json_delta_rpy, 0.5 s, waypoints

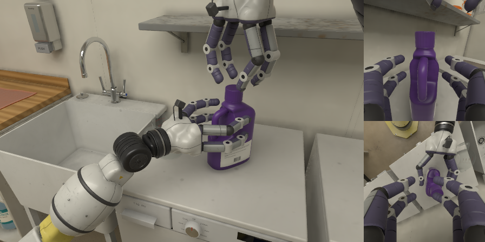R 822 56 351, 0 0 -100, 39 92 0, 53, tips 29 -39 234, 29 40 234, -29 40 234, -29 -40 234. L 881 96 180, 87 -49 0, -49 -87 0, 123, tips 29 75 234, 29 -74 235, -29 -74 235, -29 73 235. Camera 151 -147 597, 76 43 -49, 48 -88 -2

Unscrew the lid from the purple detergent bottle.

{"right": {"position": {"x": 0.9, "y": 0.2, "z": -9.2}, "rotation": {"roll": 0.0, "pitch": -0.1, "yaw": -0.4}, "thumb": {"thumb_x": 0.0, "thumb_y": -0.3, "thumb_z": 0.1}, "index": {"index_x": 0.0, "index_y": 0.4, "index_z": 0.1}, "middle": {"middle_x": 0.0, "middle_y": 0.4, "middle_z": 0.1}, "ring": {"ring_x": 0.0, "ring_y": -0.5, "ring_z": 0.1}}, "left": {"position": {"x": 10.4, "y": -4.8, "z": -46.8}, "rotation": {"roll": 0.0, "pitch": -0.1, "yaw": -0.1}, "grip": 0.49, "thumb": {"thumb_x": 0.0, "thumb_y": -13.2, "thumb_z": 0.0}, "index": {"index_x": 0.0, "index_y": 15.4, "index_z": -0.6}, "middle": {"middle_x": 0.0, "middle_y": 15.9, "middle_z": -0.6}, "ring": {"ring_x": 0.0, "ring_y": -13.0, "ring_z": -0.4}}}
